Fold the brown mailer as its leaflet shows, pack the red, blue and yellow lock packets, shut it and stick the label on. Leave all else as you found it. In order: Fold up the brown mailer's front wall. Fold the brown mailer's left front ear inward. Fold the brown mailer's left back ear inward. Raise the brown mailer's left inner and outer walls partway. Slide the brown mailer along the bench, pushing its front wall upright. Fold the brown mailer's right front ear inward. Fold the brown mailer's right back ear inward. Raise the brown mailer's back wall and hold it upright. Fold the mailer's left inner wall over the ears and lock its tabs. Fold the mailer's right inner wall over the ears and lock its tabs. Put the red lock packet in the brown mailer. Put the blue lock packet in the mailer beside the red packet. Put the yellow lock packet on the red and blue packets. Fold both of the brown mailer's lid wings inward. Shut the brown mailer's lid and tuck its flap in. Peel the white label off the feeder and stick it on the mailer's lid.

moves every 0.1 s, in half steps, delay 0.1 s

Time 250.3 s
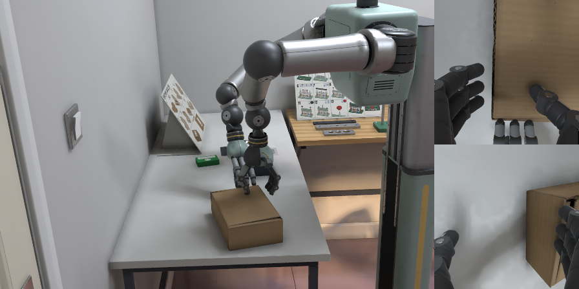C521 R506689654509590458520457412121t500430645i523569647m500568646r477569647e529604749 L520680623499600499402499478054t500537645i523465647m500465646r477464647e523566562

Lt500497500
hold
R503504500t500501500i500495501m500496501r500497501 L504498499t500497500i500502500m500501500r500502500
R502484506t500505500i500494500m500494500r500495500 L504482499t500495500i500505500m500505500r500505500
R502462511t500508500i500491500m500491500r500492500 L502462499t500492500i500509500m500508500r500509500
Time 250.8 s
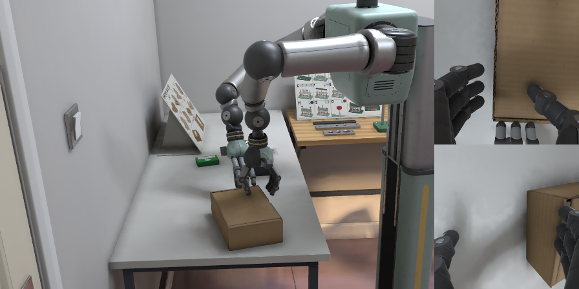C521 R506689655510590458520457412120t500430645i523567647m500568647r477568647e529604749 L520680622500600500402500478051t500534644i523465647m500465646r477465647e523566561

R499452511t500510499i500491499m500491499r500490499 L502456499t500496500i500511500m500511500r500511500
R501458510t500509499i500491499m500491499r500490499e494472508 L504464499t500496500i500505500m500505500r500505500
R501476507t500507500i500490500m500490500r500490500 L503480500t500496500i500505500m500504500r500505500
R500490503t500506500i500489500m500489500r500490500 Lm500503500
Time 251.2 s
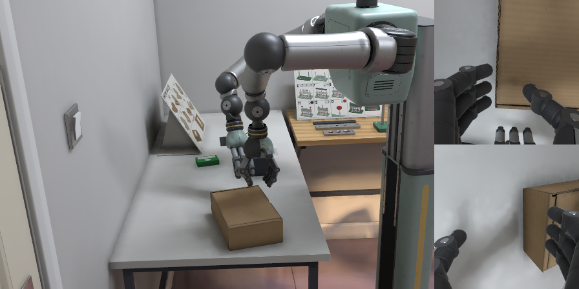C521 R506680657509591460520459411097t500441645i523555646m500556646r477556646e528599751 L520672622500600500402500478037t500529644i523474647m500474646r477474647e523561560

Rt500507500i500489500m500489500r500489500 Lt500498500i500502500m500501500r500502500
Rt500508500i500488500m500488500r500488500 Lt500490498i500506499m500505499r500506499
Rt500509500i500489500m500488500r500488500 Lt500498500i500501500m500501500r500501500
Rt500509499i500488500m500488500r500488500 Lt500495499i500503499m500503500r500503499
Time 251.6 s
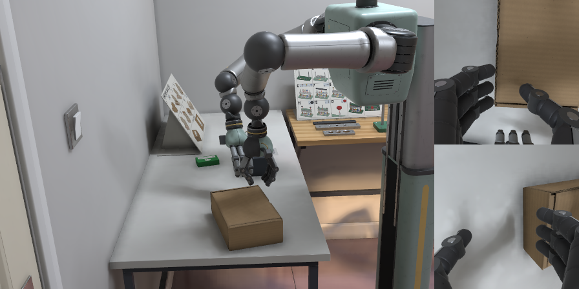C521 R506680657509591461520459411077t500448645i523542646m500542646r477543647e528598752 L520672623501600500402501478028t500523644i523479646m500477646r477478646e523561560

R504498499t500509500i500488500m500488500r500488500 L503500497t500502501i500498500m500499500r500498500
R506500500t500510500i500488500m500488500r500488500
Rt500510500i500495500m500495500r500495500 L503498497t500503501m500499500
Rt500510500i500495500m500495500r500495500 L503498497m500500501
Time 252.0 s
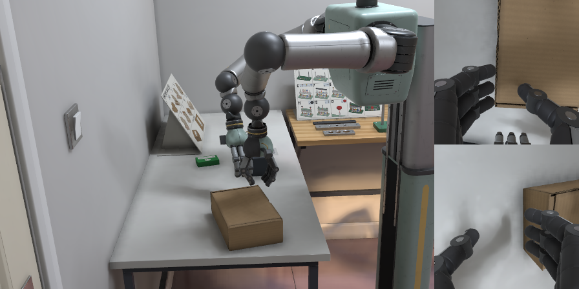C521 R506680658509591461520460411053t500458645i523528646m500528647r477529647e528598752 L520672622501600500402500478028t500523644i523478646m500477646r477478646e523561560

Rt500511500r500497500
Rt500512500
Rt500507498i500496499m500496499r500495499
Rt500501500i500499500m500499500r500499500 B498500500
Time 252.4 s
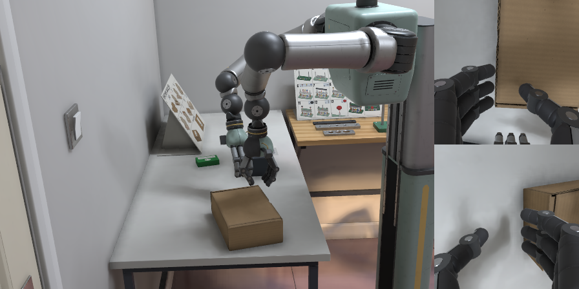C521 R506680658509591461520460411038t500469645i523525646m500525647r477526647e528598752 L520672622500600500402500478030t500524645i523477646m500477647r477477646e523561560

Rt500502500 B489499500
Rt500505499i500499500m500498500r500498500 B477498500
Rt500500501i500501500m500501500r500501500 B471497500
Rt500501500 B478497500
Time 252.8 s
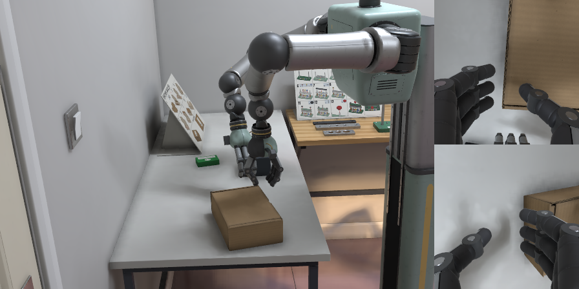C521 R511680659510591461520459411033t500473644i523524646m500523646r477524646e533598753 L525673623501600500403501478030t500525645i523477646m500477647r477477646e528561560

hold
Rt500501500
hold
hold
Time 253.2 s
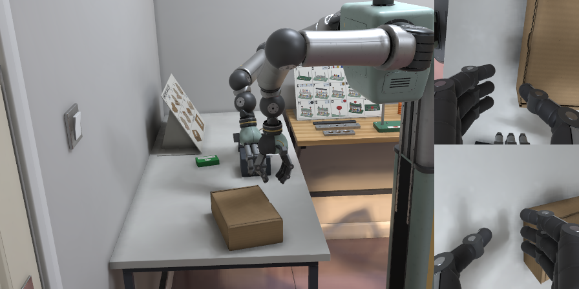C521 R516680660509591460520459411035t500473645i523525646m500525646r477525646e538598754 L530672625500600500402500478030t500525645i523477646m500477647r477477646e534561562

hold
hold
hold
hold
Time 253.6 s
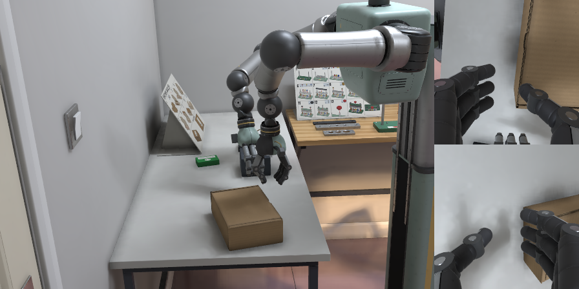C521 R516680660509591461520460411034t500473645i523525646m500525646r477525646e538598754 L530672625500600500402500478030t500525645i523477646m500477647r477477646e533561562

hold
hold
R511470509497510503500 L487492467500500503500
R522444526492522507500 L472486434500500506500
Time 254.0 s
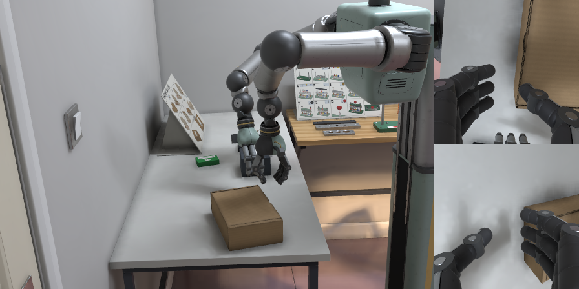C521 R516679660509591460520459411034t500473645i523525646m500525646r477525646e538598754 L529672624501600500402501478030t500525645i523477646m500477647r477477646e533561562

R534460542488536511500 L461482410500500506500
R546490555482550513500 L453480398498500507500
R548508561481558514500 L449480393498500507500e543474425
R547512563481556514500 L449482396498500507500
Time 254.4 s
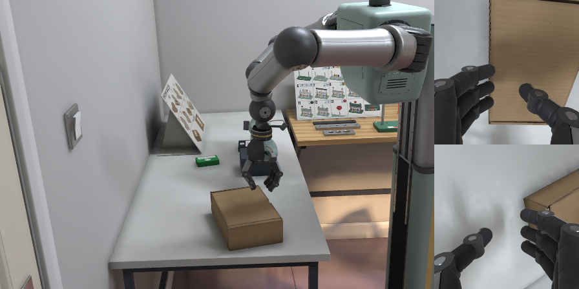C521 R523673670487587452496451413034t500473645i523525646m500525646r477525646e553595771 L519668604496600499403495478030t500525645i523477646m500477647r477477646e540557547

R544512560479554513500 L450484400498500507500
R540510555482552513500 L454484405498500507500e542506442
R539510551482550513500 L455484406e542512445
R537510548483548515500 L459486411498500504500e535506458
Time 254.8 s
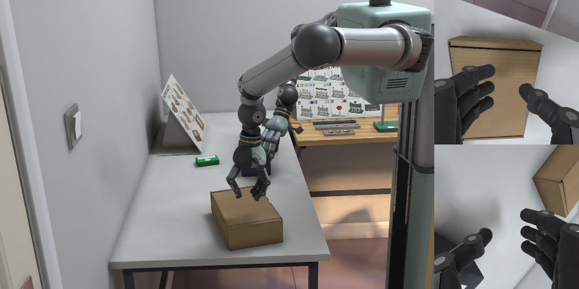C521 R532676683460578451469439428034t500473645i523525646m500525646r477525646e578588785 L508665583491600498403491478030t500525645i523477646m500477647r477477646e550554533

R535512549485548513500 L463486421498500507500e530498468
R536512553485548513500 L469488437e521496479
R536512553483548515500 L478490453498500504500
R537514558482552516500 L486494472
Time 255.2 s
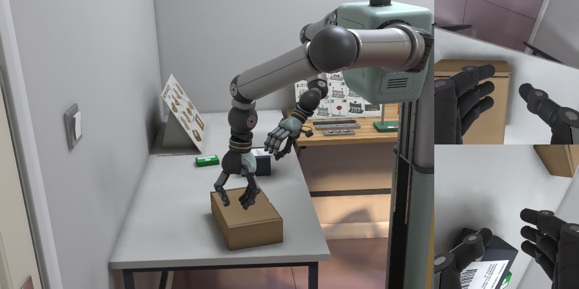C521 R539678694438568461453428449034t500473645i523525646m500525646r477525646e587588787 L500662567488599497403487478030t500525645i523477646m500477647r477477646e557555525

R541516559482558516500
R541516559482560516500 L502498499
R542518557483558517500e563592466
R535514546485548516500e583568470
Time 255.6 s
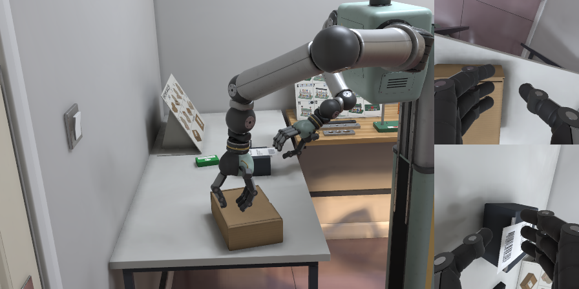C521 R548681708420557482446418481034t500473645i523525646m500525646r477525646e594603783 L499662564487599497403486478030t500525645i523477646m500477647r477477646e558555524

R526510533489536512500e587540477
R514506519492522507500e563520484
R504502507497510503500
hold
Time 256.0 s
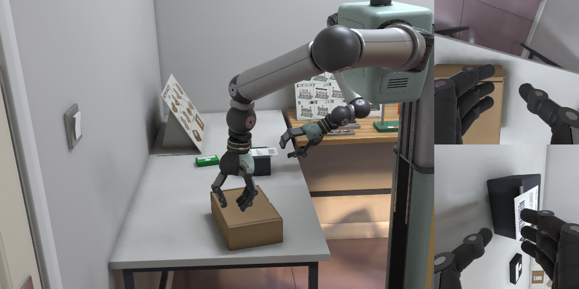C521 R553683715414551497449414499034t500473645i523525646m500525646r477525646e610612779 L499662564487599497403486478030t500525645i523477646m500477647r477477646e558555524

hold
hold
hold
hold
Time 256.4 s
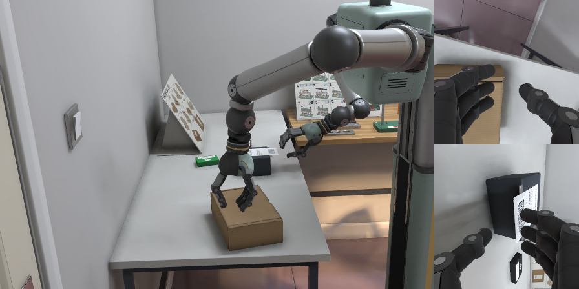C521 R552683715414551498449414499034t500473645i523525646m500525646r477525646e611613778 L499662564487599497403486478030t500525645i523477646m500477647r477477646e558555524

L504498502
hold
hold
R483498499
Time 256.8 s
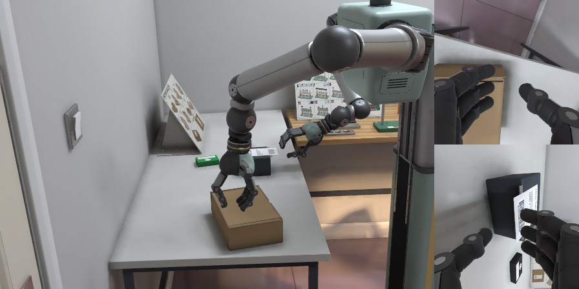C521 R552683714414550498450414499034t500473645i523525646m500525646r477525646e611613778 L499662565487599497403486478030t500525645i523477646m500477647r477477646e558555524

R466500498e498498501
R458500497e504496502
R460500497e504498502
R469498498e503498503
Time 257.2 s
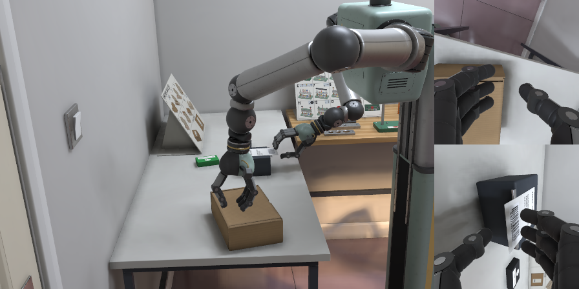C521 R544683714414550498450414499034t500473645i523525646m500525646r477525646e611613778 L499662565487599497403486478030t500525645i523477646m500477647r477477646e558555524

R479498500e501500502
R490498501
hold
hold
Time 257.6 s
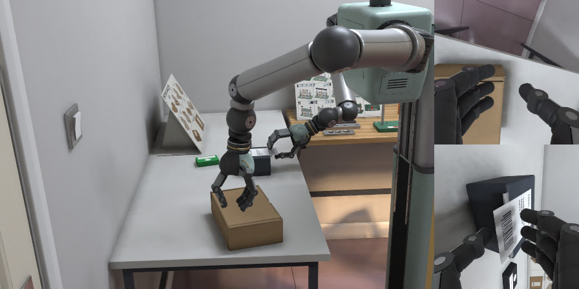C521 R540683714414551498449414499034t500473645i523525646m500525646r477525646e611613779 L499662565487599497403486478030t500525645i523477646m500477647r477477646e558555524

L502498499
Rt500507500i500506500m500496501r500506500
Rt500509499m500492498
Rt500509499
Rt500510498m500492498
Rt500509498m500493498
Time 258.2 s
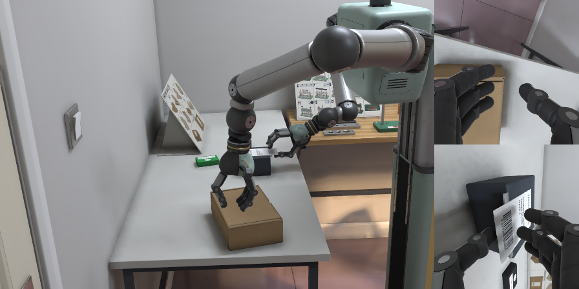C521 R540683714414551498449414499021t500480644i523530646m500519645r477530647e611613779 L499662565487599497403486478030t500525645i523477646m500477647r477477646e558555524

Rt500509498m500493498
Rt500509498m500493498
Rt500509498m500494498
Rt500508498m500494498
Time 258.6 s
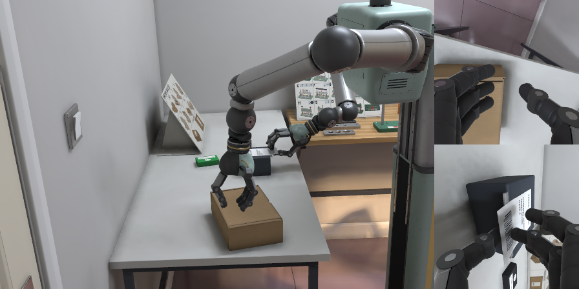C521 R540683714414551498449414499004t500489642i523531646m500511643r477531647e611613779 L499662565487599497403486478030t500525645i523477646m500477647r477477646e558555524

Rt500508497m500494498
Rt500508498
hold
Rt500506499
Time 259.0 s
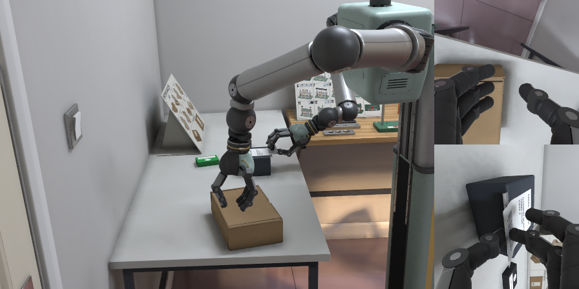C521 R540683714414550498450414499000t500495641i523531646m500510643r477531647e611613779 L499662565487599497403486478030t500525645i523477646m500477647r477477646e558555524

R500496500
R497480500m500493497e505490503
R494458500m500492497e514480509
R492424499e516468515
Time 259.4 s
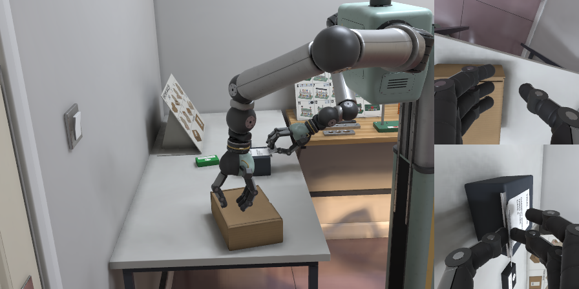C521 R540682714414550498450414499000t500496642i523531646m500510643r477531647e612612779 L499662565487599497403486478030t500525645i523477646m500477647r477477646e558555524

R482402500e513458521
R451426508500496503500e482456521
R421468510e450468522
R404486497500496500500
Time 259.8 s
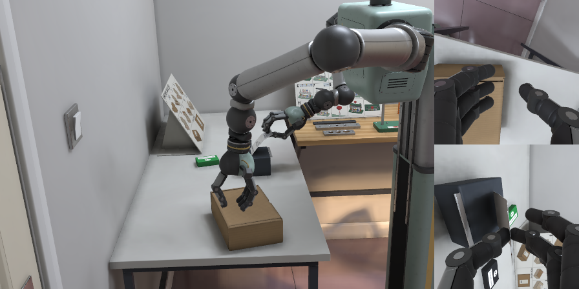C521 R534666715414550497450414499000t500497642i523531646m500510644r477531647e612603783 L499662564487599497403486478030t500525645i523477646m500477647r477477646e558554524

R404488472500494500500
R424484434500494500500
R441478403500496500500
R449476388500496500500
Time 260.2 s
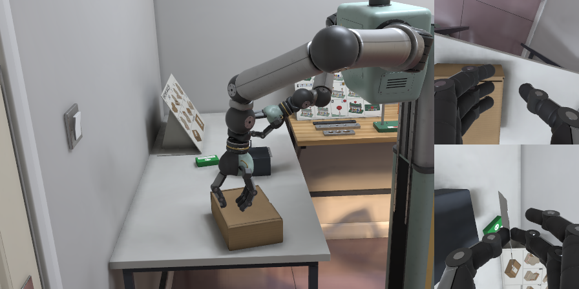C521 R514663709414550494450414497000t500497642i523531646m500510644r477531647e604609781 L498662565487599497403486478030t500525645i523477646m500477647r477477646e558555524

R449478385498494501500
R455480382498494501500e469620368
R465484382500494500500e464604353
R484488378500494500500e475586344
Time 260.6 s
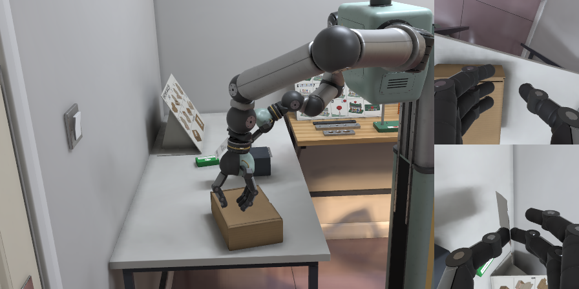C521 R503659684414550491450414495000t500497642i523531646m500510644r477531647e601639756 L499662564487599497403486478030t500525645i523477646m500477647r477477646e558555524

R504492377500494500500e489562348
R517496374501494502500e484542360
R520498374501494502500e481526373
R519500377500494500500e490516379
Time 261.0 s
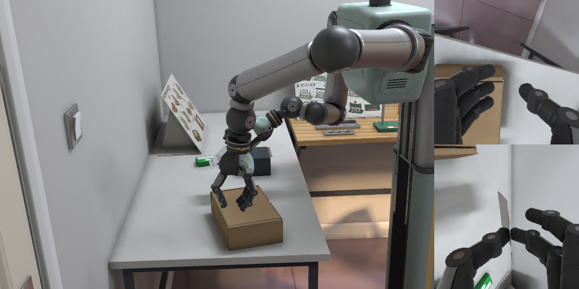C521 R502657657414550488450414493000t500497642i523531646m500510644r477531647e597653723 L499662564487599497403486478030t500525645i523477646m500477647r477477646e558554524

R518500378499494498500e495508385
R516498379500494500500e496498392
R518502378500494500500e495492400
R517524392498494501500e498490428
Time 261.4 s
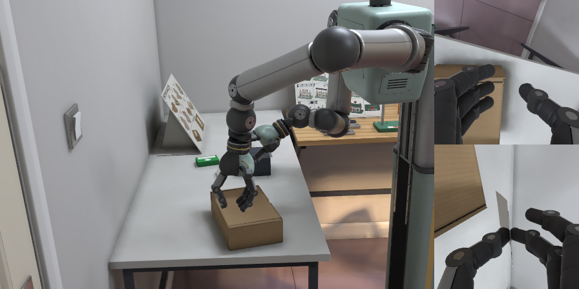C521 R505657629415550484451414491000t500497642i523531646m500510644r477531647e596655698 L499662564487599497403486478030t500525645i523477646m500477647r477477646e558555524

R514546413
R519548454e517498483
R520538490499498498500e522502504
R522534507
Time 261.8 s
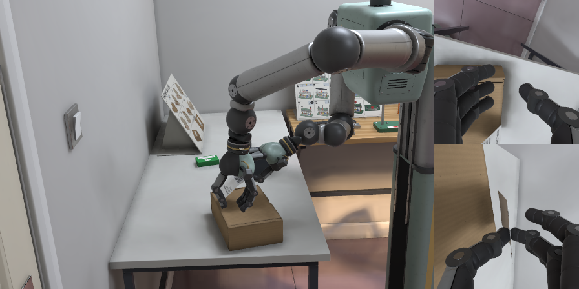C521 R508665610415550482451413490000t500497642i523531646m500510644r477531647e597654686 L499662564487599497403486478030t500525645i523477646m500477647r477477646e558554524

R522532510
R521532508
R518532505
R514526504
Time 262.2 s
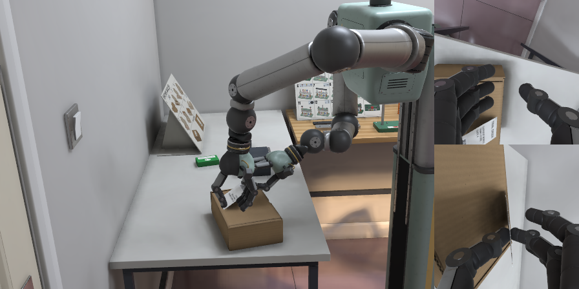C521 R512673611416550482451414489000t500497642i523531646m500510644r477531647e601654690 L499662564487599497403486478030t500525645i523477646m500477647r477477646e558554524

R508518503
R504510505
R503502503
hold
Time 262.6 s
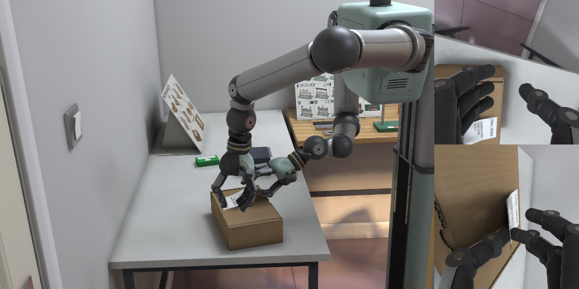C521 R514677611416550482451414489000t500497642i523531646m500510644r477531647e603655692 L499662564487599497403486478030t500525645i523477646m500477647r477477646e558554524

R501498502
hold
hold
R501498504
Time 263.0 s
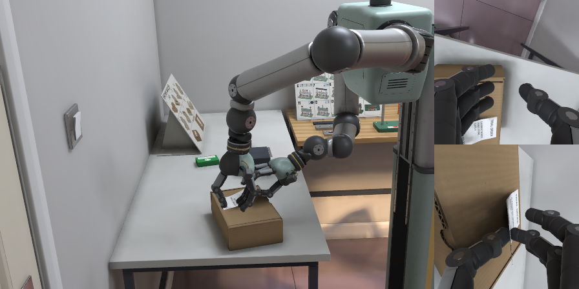C521 R514677611416550482451414489000t500497642i523531646m500510644r477531647e603655692 L499662564487599497403486478030t500525645i523477646m500477647r477477646e558555524

R500496506
hold
hold
hold
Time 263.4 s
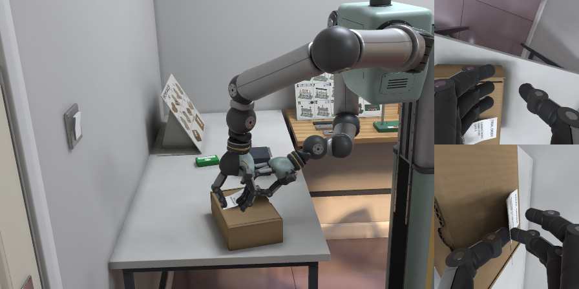C521 R514677612416550481451414490000t500497642i523531646m500510644r477531647e603655692 L499662564487599497403486478030t500525645i523477646m500477647r477477646e558554524

R510500502500498500500 L493504535
R514500501 L486510569
L478516594
R504498505 L475518605e437512577
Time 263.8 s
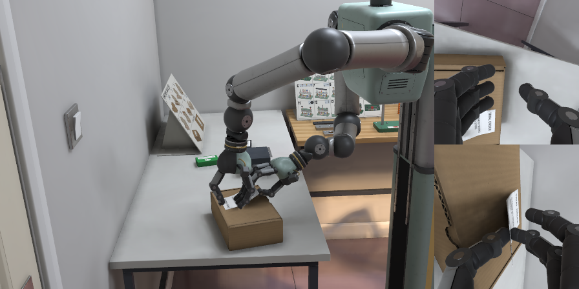C521 R516677612416550481451414489000t500497642i523531646m500510644r477531647e604655693 L497664573487599497403486478030t500525645i523477646m500477647r477477646e553555528

L475522607
L475526605
L478540599
L482552585
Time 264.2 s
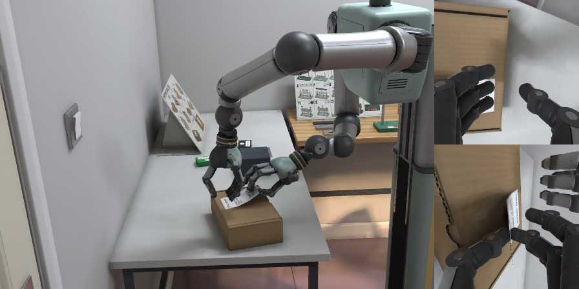C521 R516677612416550481451414489000t500497642i523531646m500510644r477531647e604655693 L491670596487599497403487478030t500525645i523477646m500477647r477477646e540559546

L491544553
L497528518
L501518502
L504518499
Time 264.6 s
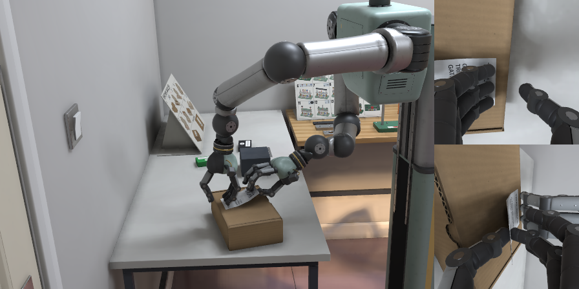C521 R516677612416550481451414489000t500497642i523531646m500510644r477531647e604655693 L489679606487599497403487478030t500525645i523477646m500477647r477477646e535567557

L503510500
hold
Lm500498500
Lr500499501
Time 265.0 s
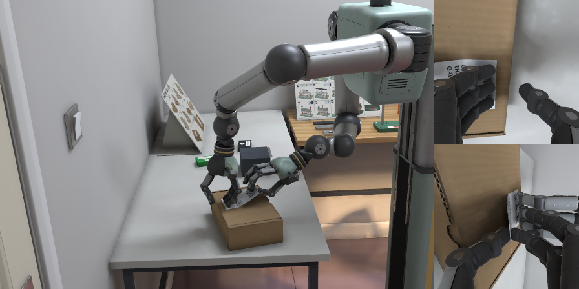C521 R516677612416550481451414489000t500496643i523531646m500510644r477531647e604655693 L489680606487599497403487478028t500525645i523478646m500478646r477477646e535568557

Li500499501
L508504501m500498501
L517506504m500498501
L522506504i500498501
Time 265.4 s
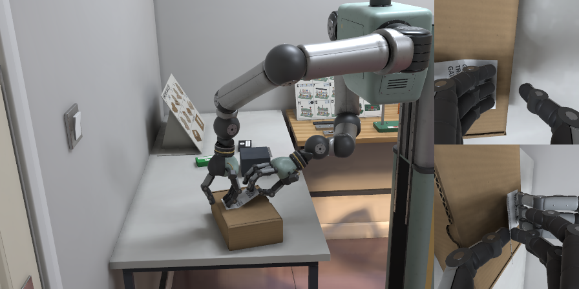C521 R516677612416550481451414489000t500497643i523531646m500510644r477531647e604655693 L489680606487599497403487478028t500525645i523479646m500478646r477479646e535568557

L524508506i500496501
L518508503m500495502r500495502
Li500494502m500494502
Li500494502m500494502r500494502
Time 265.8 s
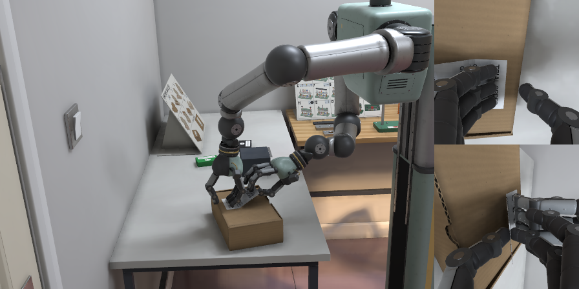C521 R516677612416550481451414489000t500497643i523531646m500510644r477531647e604655693 L492680607487599497403486478027t500525645i523480646m500480646r477480646e535568556

Li500494502m500493502r500493502
Rt500503498m500494497 Li500493502
Rt500501499m500498499 L506508500m500493502r500492502
R501496502t500499500m500501500 L506510500i500493502m500493502
Ri500501500r500501500 L507512499i500493502m500493502r500492502
R501494502t500499500i500502500m500501500r500502500 Li500493502m500492502e497502505
